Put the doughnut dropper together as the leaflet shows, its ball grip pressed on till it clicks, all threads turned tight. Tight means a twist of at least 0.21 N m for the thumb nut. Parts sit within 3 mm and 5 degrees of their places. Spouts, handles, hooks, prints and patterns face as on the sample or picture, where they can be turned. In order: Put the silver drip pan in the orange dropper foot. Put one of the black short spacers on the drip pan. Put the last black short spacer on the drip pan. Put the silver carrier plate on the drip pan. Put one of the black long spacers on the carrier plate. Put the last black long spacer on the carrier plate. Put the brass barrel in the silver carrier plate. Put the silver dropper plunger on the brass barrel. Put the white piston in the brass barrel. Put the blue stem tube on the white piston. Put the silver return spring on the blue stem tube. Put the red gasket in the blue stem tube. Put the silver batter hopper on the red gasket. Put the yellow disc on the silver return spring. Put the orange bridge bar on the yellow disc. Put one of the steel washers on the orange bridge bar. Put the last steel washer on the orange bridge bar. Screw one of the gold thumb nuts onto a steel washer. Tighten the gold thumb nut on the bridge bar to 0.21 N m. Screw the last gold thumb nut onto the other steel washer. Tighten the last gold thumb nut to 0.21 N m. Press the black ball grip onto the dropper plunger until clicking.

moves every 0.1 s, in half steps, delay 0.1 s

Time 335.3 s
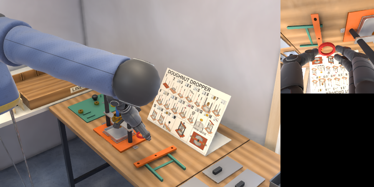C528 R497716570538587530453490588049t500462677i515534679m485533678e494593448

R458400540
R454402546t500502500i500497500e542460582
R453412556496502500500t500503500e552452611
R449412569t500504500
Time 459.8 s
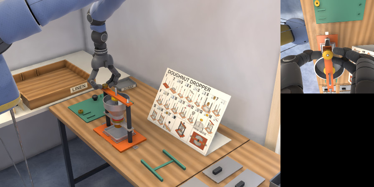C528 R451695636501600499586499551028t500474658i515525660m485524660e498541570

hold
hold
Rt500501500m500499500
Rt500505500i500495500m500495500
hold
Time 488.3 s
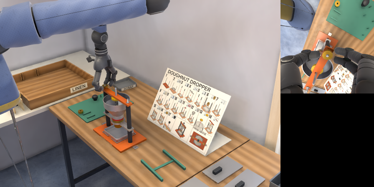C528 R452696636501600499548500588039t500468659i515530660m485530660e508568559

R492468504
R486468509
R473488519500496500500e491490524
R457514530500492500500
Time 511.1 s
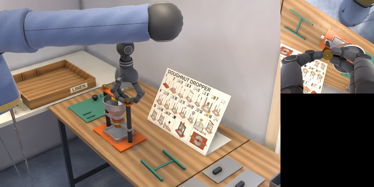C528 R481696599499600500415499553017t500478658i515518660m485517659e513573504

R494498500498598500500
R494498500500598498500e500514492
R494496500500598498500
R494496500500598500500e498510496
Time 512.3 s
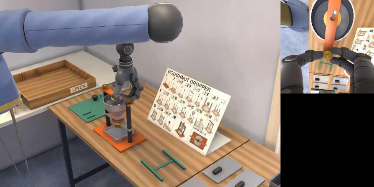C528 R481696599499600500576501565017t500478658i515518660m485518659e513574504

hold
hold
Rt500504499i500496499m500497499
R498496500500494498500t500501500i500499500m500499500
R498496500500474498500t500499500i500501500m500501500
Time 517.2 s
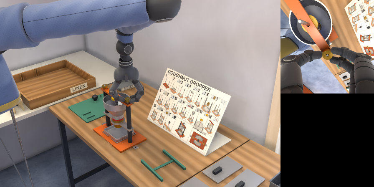C528 R481696599499600500600501499021t500475659i515519661m485518660e512560510

R496498500500594500500t500509496i500493497m500494497
R498496502500598498500t500509496i500492497m500492497
R498496502498598498500m500493497e502512496
R498496500500600500500
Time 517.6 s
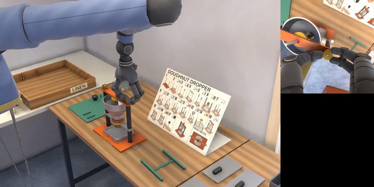C528 R481696599500600500578500438017t500478658i515518660m485517659e513563509

R498496500500600500500e500512492
R498496500500598500500
R498496500500598500500
R498498500500598500500e500512494
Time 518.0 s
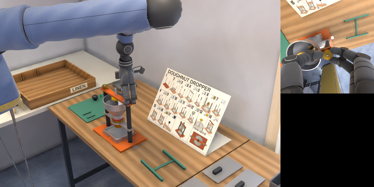C528 R481696599500600500517500401017t500478658i515517660m485517660e513565508

R498498500498598500500
R498496500498598500500
R498496500500598500500e499514490
R498498500500600500500
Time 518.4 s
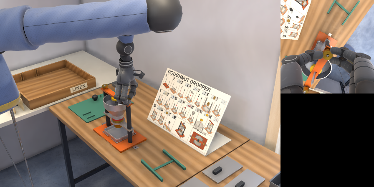C528 R481696599499600500447499415017t500478658i515517660m485517660e513567507

R498496500500600500500
R498496500500598500500e500510492
R498498500498598500500
R496498500498598500500
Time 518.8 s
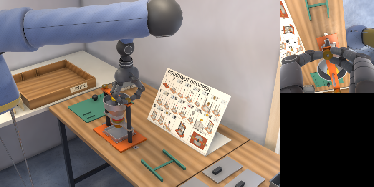C528 R481696599499600500404499472017t500478658i515517660m485517660e513570505

R496496498500600500500e499510488
R496498498500598498500
R496498500498598500500
R496496500498598500500e500514494
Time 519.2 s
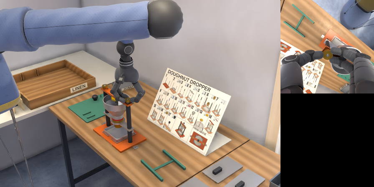C528 R481696599500600500410500544017t500478658i515517660m485517660e513571505

R496496500500598500500
R496496500500598498500e500510492
R496498500500600500500
R496498500500598500500e500506492
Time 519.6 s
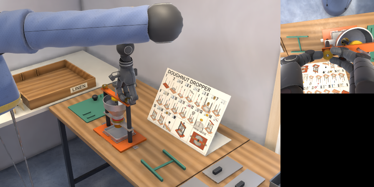C528 R481696599499600500462500592017t500478658i515517660m485517660e513574504

R496496500498598500500
R496498500498598500500
R496498502500598500500e499514490
R496496500500586500500e498484500
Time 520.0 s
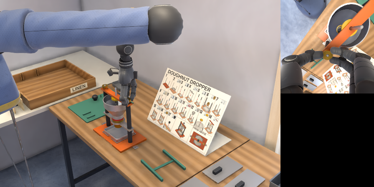C528 R481696599499600500533501594017t500478658i515517660m485517660e513576504

R496496500500570500500e498472504
R496498500500542500500
R496496500500516500500
Rt500507497i500494497m500494498
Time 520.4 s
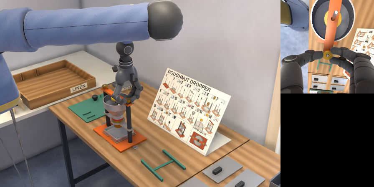C528 R481696599499600500575500566017t500478658i515517660m485517660e513572505

Rt500505498i500495498m500496499
Ri500496498
Rt500502499i500498499m500498499
R498498500500498500500t500500499i500500499m500500499
R498498500500480500500t500498500i500501500m500502500
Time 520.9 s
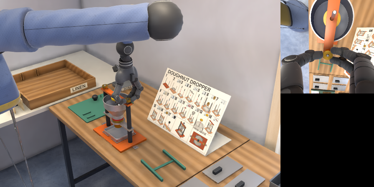C528 R481696599499600500575500566018t500477659i515518660m485518660e513572504

R498498500500454498500t500497500i500503500m500503500
R498498500500430498500t500496500i500504500m500504500e500496498
R496498500500412500500t500496500i500506500m500506500
R496496500500404500500t500498500i500504500e500490496
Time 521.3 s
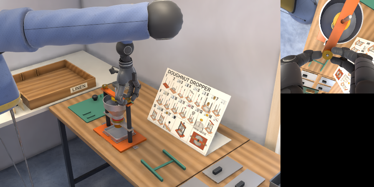C528 R481696599500600500545500589025t500474659i515521660m485521660e513572505

R498496500500402500500t500501500m500503500
R498496500500402500500e500490496
R498498500500402500500
R498496500500402500500e500492496
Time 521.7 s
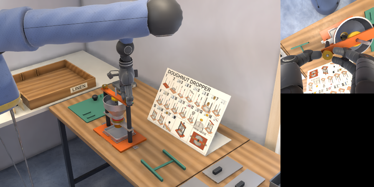C528 R481696599499600500474500597028t500474658i515525660m485525660e513569506

R498498500500402500500
R498498500500402500500e500490498
R498496502500402500500
R498496502502402500500e498490500
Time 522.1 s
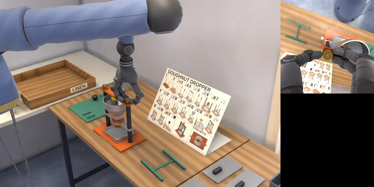C528 R481696599499600500416500555028t500474658i515525660m485525660e513567506

R496498500502400500500
R496498500500400500500
R496498500500402500500e498492506
R496496502500402500500
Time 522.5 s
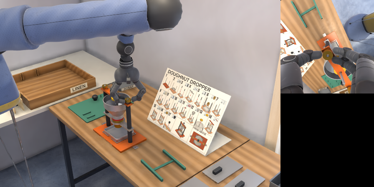C528 R481696599499600500401499484028t500474658i515525660m485525660e513565507

R496496502502402500500e498490500
R496496500502402500500
R496498500500402500500
R496498500500402500500e500490500
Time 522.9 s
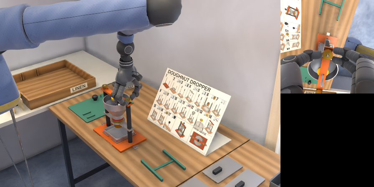C528 R481696599499600500437499423028t500474658i515525660m485525660e512563509

R498496500502402500500
R496496500502402500500e498488498
R496498498500402500500
R496496500500402500500
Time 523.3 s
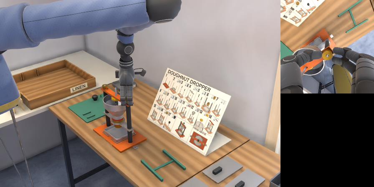C528 R481696599499600500504500400028t500474658i515525660m485525660e512560510

R496496500502402500500e496490504
R496498500502402500500
R496496500500400500500
R496498498500402500500e498490504
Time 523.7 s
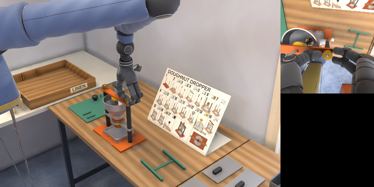C528 R481696599499600500570501428028t500474659i515525660m485525660e512557511

R496498498502402500500
R496496500502406500500
R496496498500420500500e503524486
R498498498500442500500
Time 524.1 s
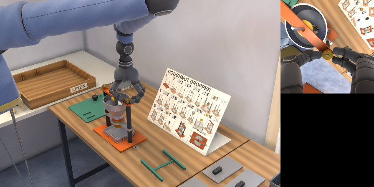C528 R481696599499600500600501491028t500474659i515525660m485525660e511555512

R498498500500470500500
hold
hold
R496498500
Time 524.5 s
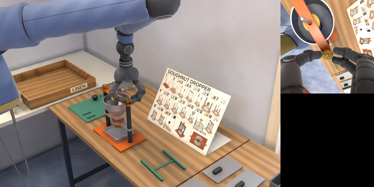C528 R481696599499600500599501510028t500474659i515525660m485525660e512557511

Rt500506500i500494500m500495500
hold
Rm500495500
Rt500499500i500494500m500495500
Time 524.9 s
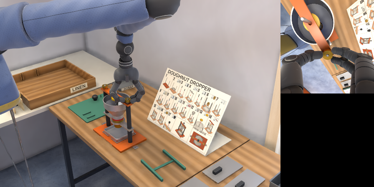C528 R481696599499600500599501510021t500477659i515520661m485521660e512558511

R498498500500508500500i500499499m500495500
R498498500500530500500t500500499i500499499m500499500
R496498500500556500500t500505498i500497498m500499499
R496496502500578498500t500508496i500495497m500497497
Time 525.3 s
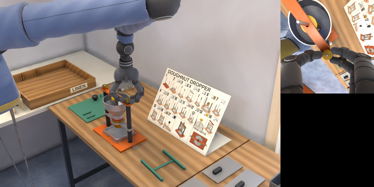C528 R481696599499600500600501495020t500476659i515519660m485518660e512558510

R498496502500592498500t500509496i500494497m500495497e502512494
R498496502500598500500i500494497
R498496502500598500500t500509496i500493498m500494498
R498496500500598500500e500514494
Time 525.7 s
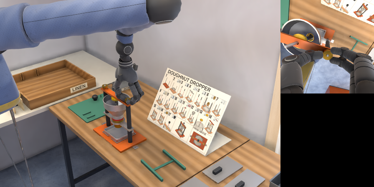C528 R481696599499600500575501434017t500478658i515518660m485517659e512561510

R498496500498598500500
R498496500500600500500i500493497
R500496500500600500500e499514490
R500496500500598500500
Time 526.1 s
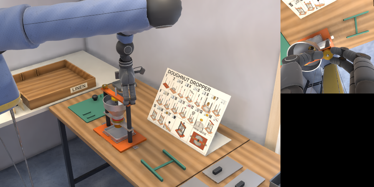C528 R481696599499600500511500401017t500478659i515517660m485517660e513564508

R498496500498598500500
R498498500500598500500e500512494
R498498500500600500500
R498496500500600500500
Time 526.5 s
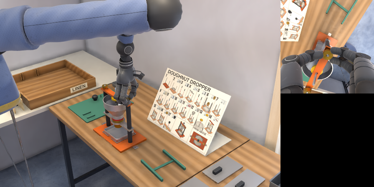C528 R481696599499600500442500418017t500478658i515518660m485517660e513566508

R498496498498598500500e501514490
R498498498498598500500
R498498500500598498500e500510494
R498496498500598498500
